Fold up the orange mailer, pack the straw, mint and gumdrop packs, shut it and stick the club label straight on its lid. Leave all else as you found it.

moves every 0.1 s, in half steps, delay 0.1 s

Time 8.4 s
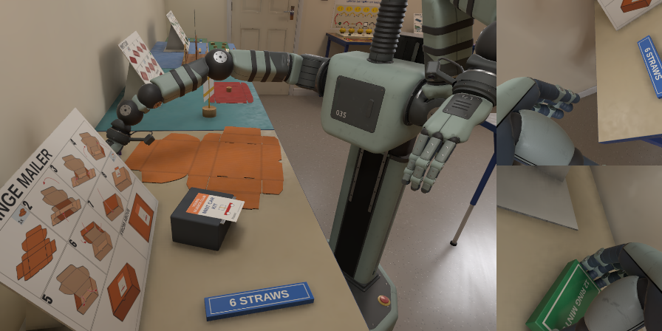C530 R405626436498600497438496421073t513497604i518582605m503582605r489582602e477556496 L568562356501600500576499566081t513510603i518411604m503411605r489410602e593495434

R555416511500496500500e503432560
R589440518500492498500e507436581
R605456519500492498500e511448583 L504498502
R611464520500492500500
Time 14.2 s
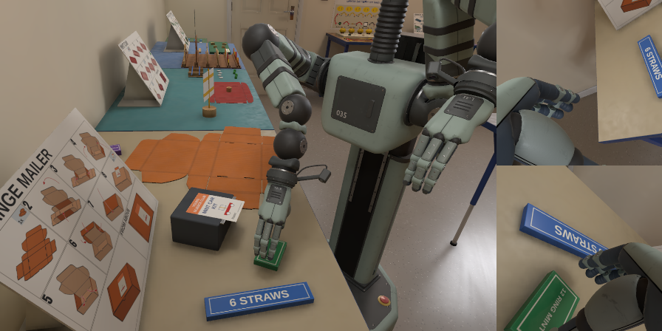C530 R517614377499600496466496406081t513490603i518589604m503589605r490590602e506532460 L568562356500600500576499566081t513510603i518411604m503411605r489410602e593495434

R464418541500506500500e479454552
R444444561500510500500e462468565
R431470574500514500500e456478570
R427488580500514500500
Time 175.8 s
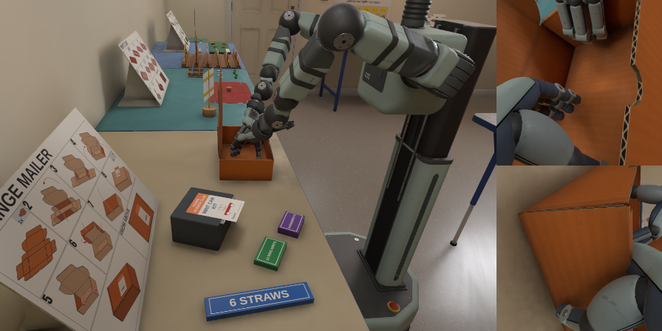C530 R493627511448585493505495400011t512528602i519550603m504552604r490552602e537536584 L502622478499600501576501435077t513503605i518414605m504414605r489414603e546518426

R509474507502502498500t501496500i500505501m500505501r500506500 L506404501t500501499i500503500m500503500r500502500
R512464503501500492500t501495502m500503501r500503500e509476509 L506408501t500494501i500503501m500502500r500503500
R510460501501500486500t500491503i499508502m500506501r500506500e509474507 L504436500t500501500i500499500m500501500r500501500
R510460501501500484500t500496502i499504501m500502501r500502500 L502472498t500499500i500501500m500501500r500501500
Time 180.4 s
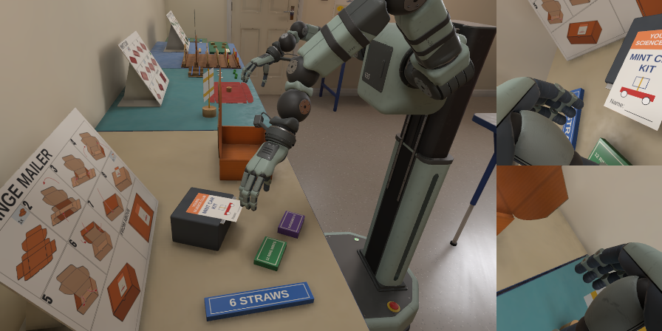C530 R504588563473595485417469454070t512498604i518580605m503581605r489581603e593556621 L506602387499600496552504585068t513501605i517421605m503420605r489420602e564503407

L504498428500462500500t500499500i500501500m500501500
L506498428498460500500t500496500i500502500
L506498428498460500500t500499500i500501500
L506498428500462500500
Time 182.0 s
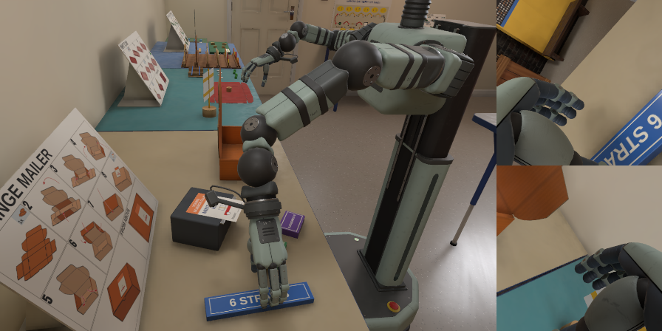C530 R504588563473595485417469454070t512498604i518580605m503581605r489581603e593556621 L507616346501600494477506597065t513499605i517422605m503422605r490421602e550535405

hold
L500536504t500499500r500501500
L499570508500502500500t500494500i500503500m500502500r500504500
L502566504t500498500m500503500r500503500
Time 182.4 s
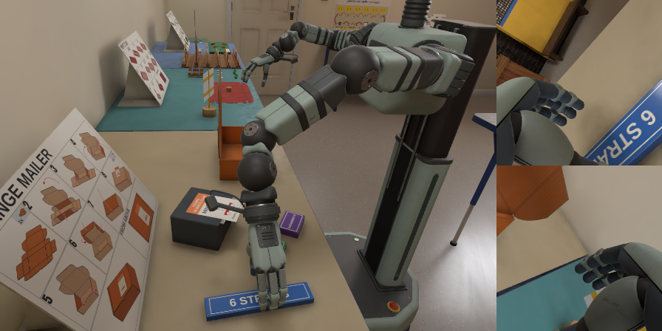C530 R504588563473595485417469454070t512498604i518580605m503581605r489581603e593556621 L507624347502600495477506597063t513498605i517423605m503422605r490423602e549542406

L502540500500502502500t500497500i500502500m500502500r500502500
L504518500t500490500i500506500m500504500
Lt500499500i500501500m500501500
Lt500501500
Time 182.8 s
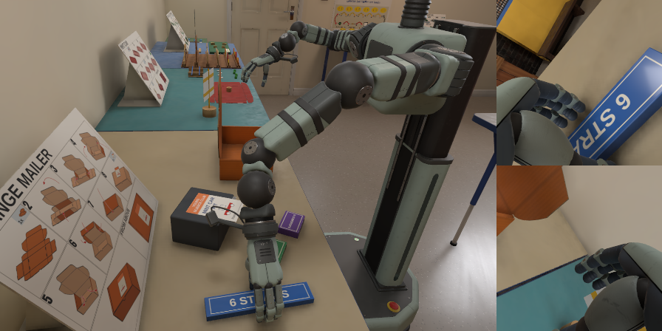C530 R504588563473595485417469454070t512498604i518580605m503581605r489581603e593556621 L507629347501600495478505597053t513493605i517428605m504426605r490425602e549545406

Lt500501500i500501500m500502500r500501500
Lt500496500i500506500m500505500r500505500
Lt500492500i500509500m500509500r500508500
Lt500489500i500510500m500510500r500510500
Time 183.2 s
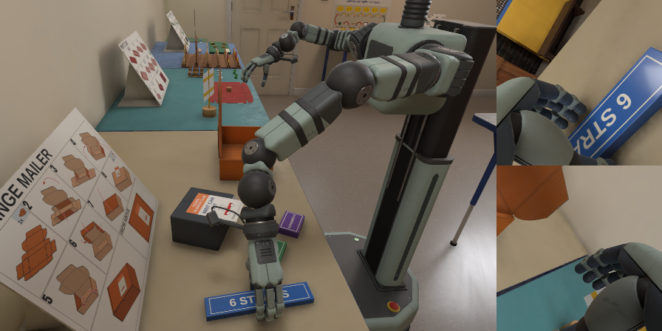C530 R504588563473595485417469454070t512498604i518580605m503581605r489581603e593556621 L507629347501600495478505597049t513493605i517432606m504431605r490429602e549545406

Lt500489500i500505500m500511500r500511500
Lt500490500i500505500m500505500r500505500
Lt500500499i500502500m500500499r500505500
Lt500493499i500505499m500501499r500501500
Lt501485497i500508498m500504499r500502499
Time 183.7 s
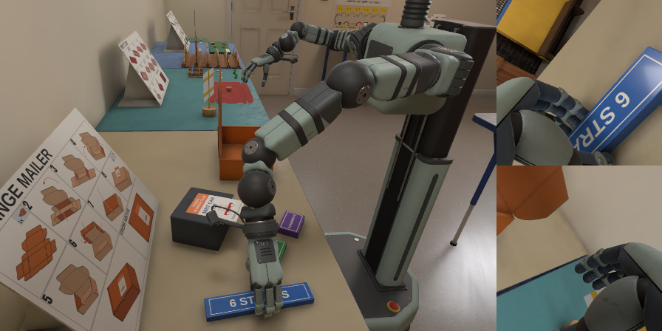C530 R504588563473595485417469454070t512498604i518580605m503581605r489581603e593556621 L506629347501600495478505597038t513488605i517438605m504438605r490438602e549545406

Lt501479496i500510498m500505499r500503499
hold
Lt501479496i500512498m500507499r500502500
L504494498
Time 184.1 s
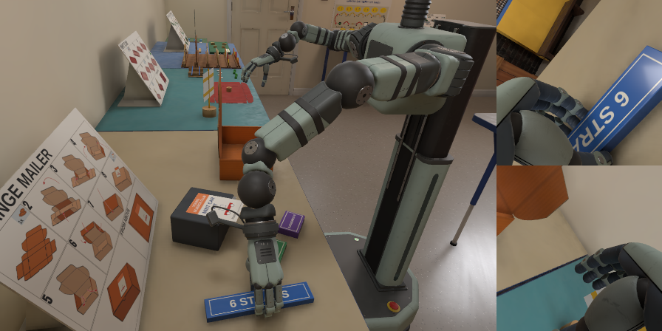C530 R504588563473595485417469454070t512498604i518580605m503581605r489581603e593556621 L507629347501600495478505597034t513486604i518439605m503439605r489439602e549545406

L502456498
L502410500500500500500t501479495r500503499
L503388506
L507390517500504500500
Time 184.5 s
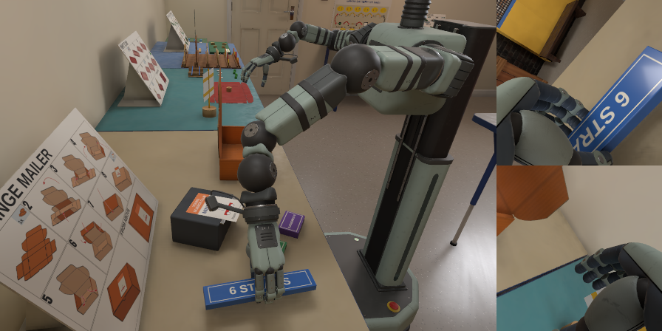C530 R504588562473595485417469454070t512498604i518580605m503581605r489581603e593556621 L507614347501600495478505597034t513486604i518439606m503439605r489439602e551532405

L506408543500514500500
L506428571500522498500
L508458595500530498500
L511484607500534500500
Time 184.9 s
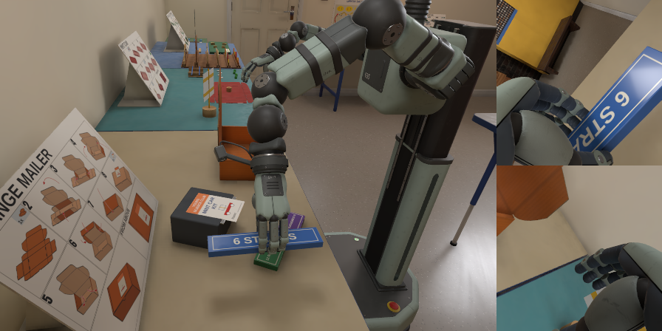C530 R504588563473595485417469454070t512498604i518580605m503581605r489581603e593556621 L508599361500600494493506600034t513486604i518439606m503439605r489439602e557512406

L510496611502536500500
L510498611502534500500e515466515
L510500611500534500500
L512500611500536500500
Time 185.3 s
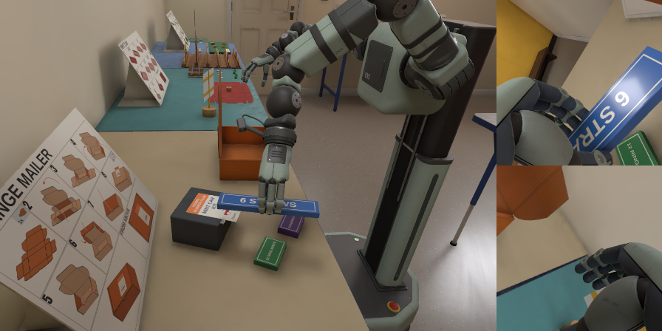C530 R504588563473595485417469454070t512498604i518580605m503581605r489581603e593556621 L511598385499600494519506598034t513486604i518439606m503439605r489439602e561504410

L513498609502536500500
L513498609502536500500
L510500611502536500500
L508500611500536500500
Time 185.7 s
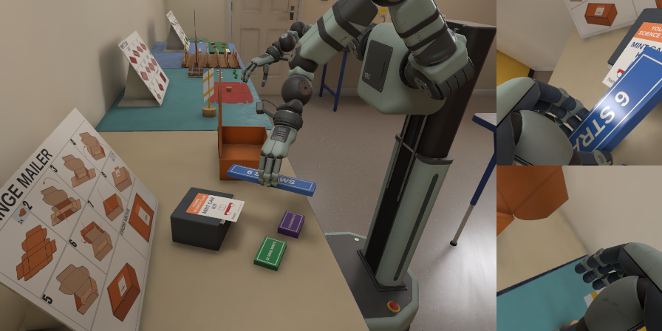C530 R504588563473595485417469454070t512498604i518580605m503581605r489581603e593556621 L513598409497600495545505589034t513486604i518439606m503439605r489439602e561498419

L503500609500536500500
L495500604500536500500t500480496i499512497m500507498r501502500
L486500597502538500500e487500539
L478500592502538500500e487504533
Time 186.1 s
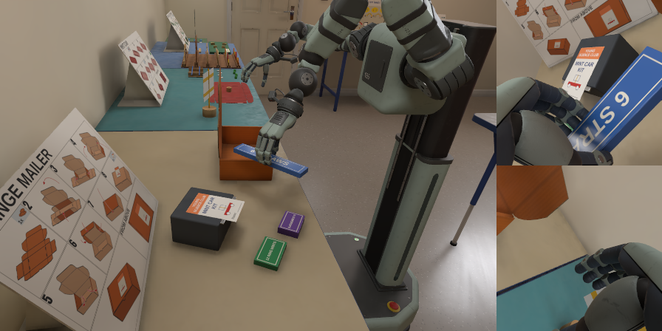C530 R504588563473595485417469454070t512498604i518580605m503581605r489581603e593555621 L512598432496600496568506573034t513486605i517439606m503439605r490439602e558497430

L472500586500538500500
L468500586500538500500
L468500588500538500500
L468500588502538500500
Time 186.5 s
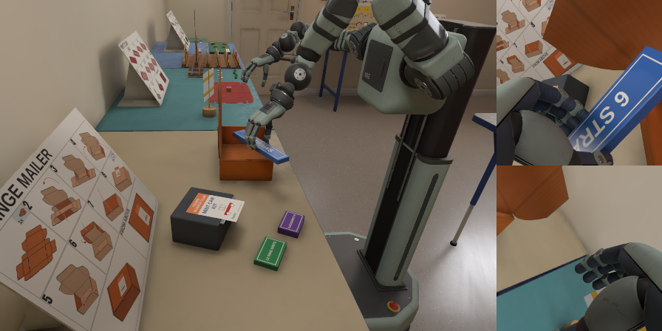C530 R504588563473595485417469454070t512498604i518580605m503581605r489581603e593555621 L506599452496600497586505551034t513486605i517440605m503439605r490439602e556498438

L468500586502538500500
L468500586500538502500
L468500586500538502500
L471504584502538500500
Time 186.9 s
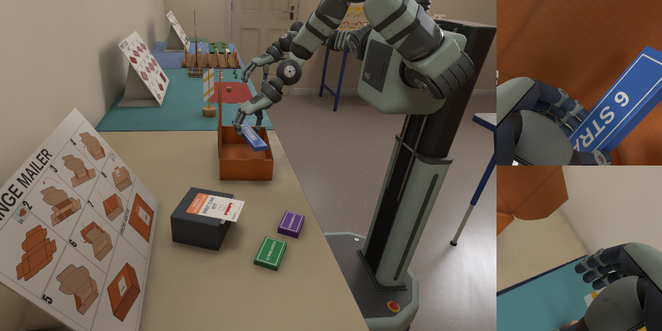C530 R504588563473595485417469454070t512498604i518580605m503581605r489581603e593555621 L498599471495600498597505525034t513486605i517440605m503439605r490439602e554500445

L476528570502532500500t499479495m501507497r500502500
L482550551500524502500
L490538525500512502500
L497512508
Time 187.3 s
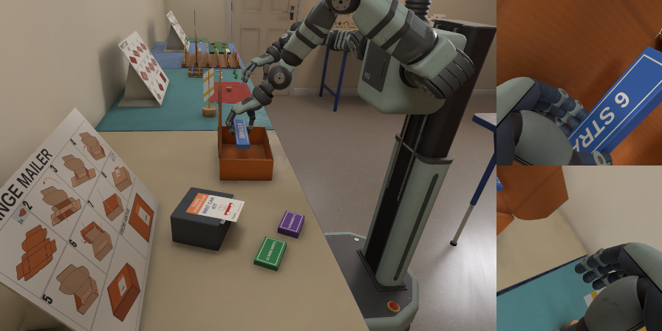C530 R504588563473595485417469454070t512498604i518580605m503581605r489581603e593555621 L494607483495600499600505507034t512486604i517440605m504439605r490439602e550507450

hold
hold
hold
hold
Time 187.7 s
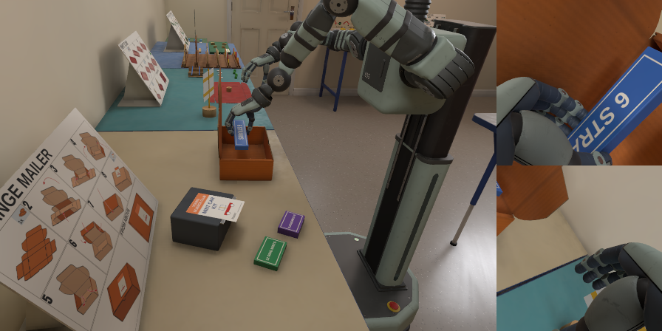C530 R504588563473595485417469454070t512498604i518580605m503581605r489581603e593555621 L494607483494600500600506507034t512486604i517440605m504439605r490439602e550507450

L502534498e484530501
L502570498
L500584498t501480496
L500578498500500500500
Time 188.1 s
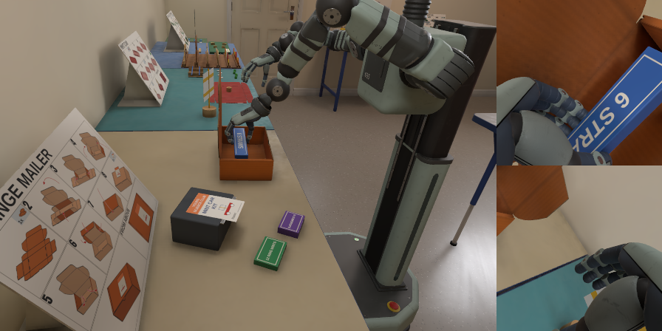C530 R504588563473595485417469454070t512498604i518580605m503581605r489581603e593555621 L494619483495600500600505507034t512486605i517440605m504439605r490439602e545516451

L502562498
L504542498t501484497i500508498m500505498
L502520498t500494500i500503500m500502500r500501500
Lt499500500i500499500m500499500r500499500
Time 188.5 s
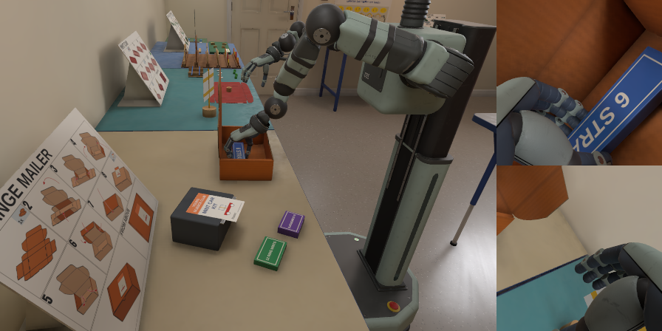C530 R504588563473595485417469454070t512498604i518580605m503581605r489581603e593555621 L494629483495600500600505507035t512487605i517439605m504439605r490439602e543524453

Lt499500500
Lt500500499i500499500m500499500r500499500
Li500499500m500499500r500498500
Lt500502500i500497500m500497500r500497500
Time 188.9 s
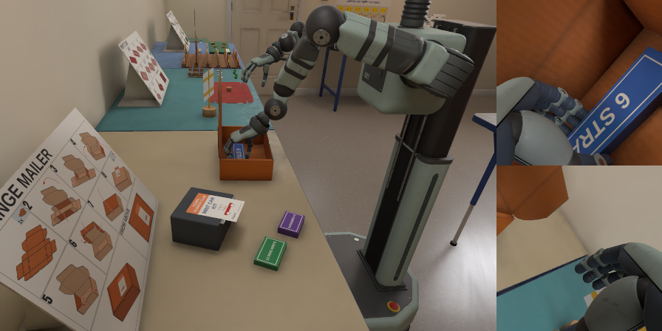C530 R504588563473595485417469454070t512498604i518580605m503581605r489581603e593555621 L494629483495600500600505507039t512489604i517438606m504437605r490437603e543524453

Lt500506500i500492500m500494500r500492500
Lt500504500m500494500
Lt501501500i500496500
L502498498500500502500t501498500i501500500m500499500r500500499
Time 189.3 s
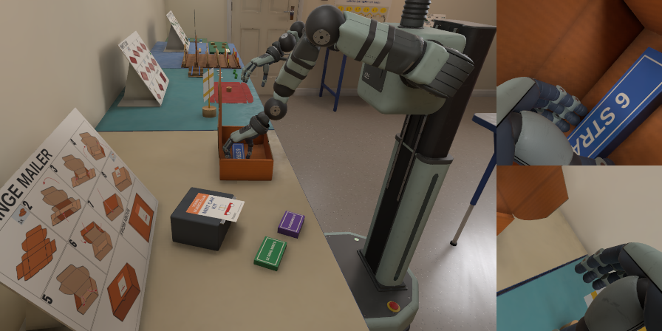C530 R504588563473595485417469454070t512498604i518580605m503581605r489581603e593555621 L494629483495600500600505507049t512493604i517430606m504431605r490430603e543524453

L503492494499500516500
L501486488497500530500t500497500m500502500r500501500e498508502
L499488488497502532500m499500500r500502500e493522491
L497492492498500528500t500493500i500503500m500502500r500505500e491530489
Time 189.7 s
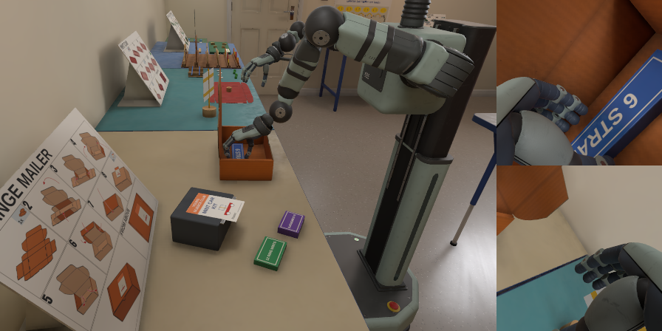C530 R504588563473595485417469454070t512498604i518580605m503581605r489581603e593555621 L493627482478598499597522506046t513490604i518431606m503432605r490431602e542526453

L494496495498500524500t500499500i500501500r500501500e492532499
L494498497498500520500t500497500i500504500m500505500r500503500
L494498499498500520500t500496500i500506500m500505500r500504500e494532501
L494492499498500518500t500499500i500501500m499500500r500503500e493530489
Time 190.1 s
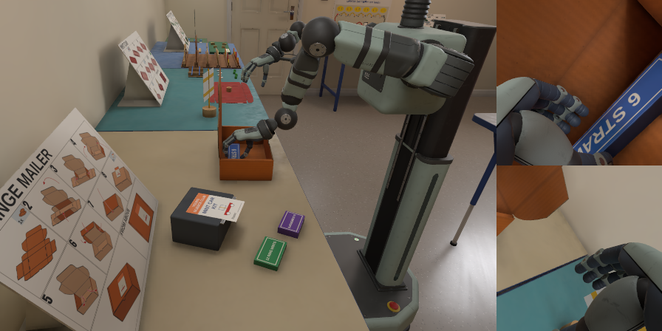C530 R504588563473595485417469454070t512498604i518580605m503581605r489581603e593555621 L491626481462593498592538506037t513486604i518435606m503436605r490435602e541532453

L502468496500500502500t500492499i499505499m500502500e500486478
L512436497501500488500t500499500i500500499m500501500
L512408497503500488500t500501500m500501500
L511398491501502494500t500504500i500497500m500498500r500498500
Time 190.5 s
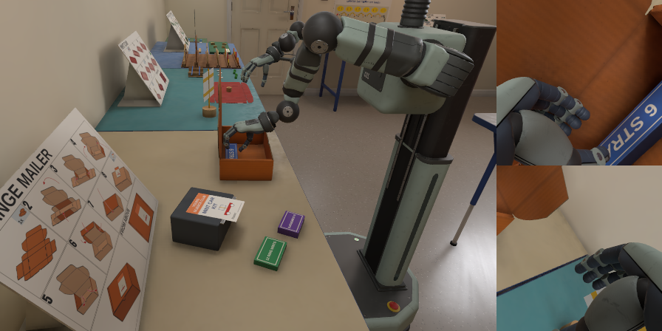C530 R504588563473595485417469454070t512498604i518580605m503581605r489581603e593555621 L492614481465594498593535506033t513483604i518437605m503437605r490437602e543522447

L514416459499504494500t500504500
L519442423499508492500m500498500
L523470400499510490500t500503500i500497500m500497500r500497500
L526490390499512490500i500498500m500498500r500498500e545478369
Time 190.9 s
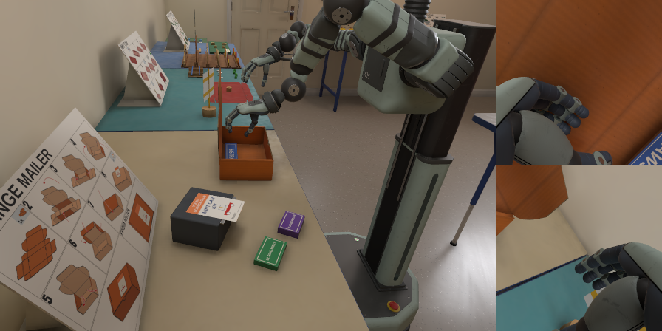C530 R504588563473595485417469454070t512498604i518580605m503581605r489581603e593555621 L495601467470595498595530501040t513487604i518435605m503434605r490434602e550508430

L526498390499512490500t500504500i500496500m500496500r500496500e554494364
L526500390499512490500t500502500i500499500m500499500r500498500
L527500392499512490500t500504500i500496500m500496500r500496500
L528500390499512488500t500501500i500499500m500499500r500499500
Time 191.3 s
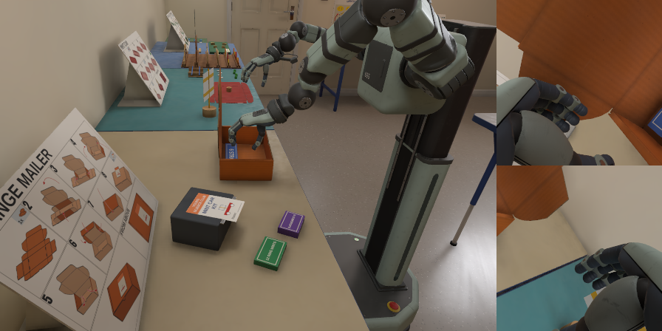C530 R504588563473595485417469454070t512498604i518580605m503581605r489581603e593555621 L500601444477597500597522492046t513490604i518432605m503431605r490431602e564508402

L528500390499512488500t500504500i500496500m500496500r500496500
L528500390497512490500t500501500i500499500m500499500r500499500
L527502392497512490500t500504500i500496500m500496500r500496500e582526433
L527502392499514490500t500501500i500499500m500499500r500499500
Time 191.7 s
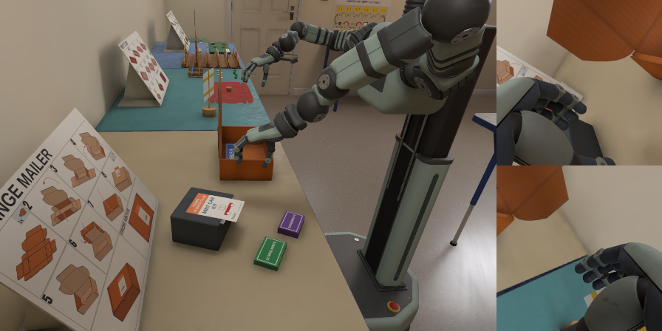C530 R504588563473595485417469454070t512498604i518580605m503581605r489581603e593555621 L505601420485599501597515483052t512493604i518428605m503428605r490428602e582512384

L527502392499514488500t500504500i500496500m500496500r500496500
L525500392499512488500t500501500i500499500m500499500r500499500
L525500392497510490500t500504500i500496500m500496500r500496500
L527502394497512490500t500501500i500499500m500499500r500499500
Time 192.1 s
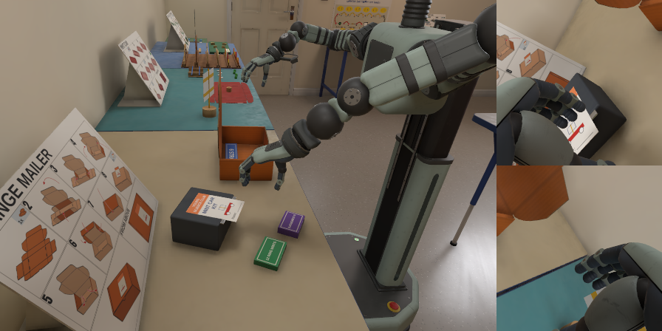C530 R504588563473595485417469454070t512498604i518580605m503581605r489581603e593555621 L511601397493600501596507474058t512496604i518425605m503425605r490425602e595516376

L527514398499512490500t500504500i500496500m500496500r500496500
L524534408499510490500t500507500i500494500m500494500r500494500
L515566439i500494500m500494500r500494500
L508586475498502496500i500496500e471548491
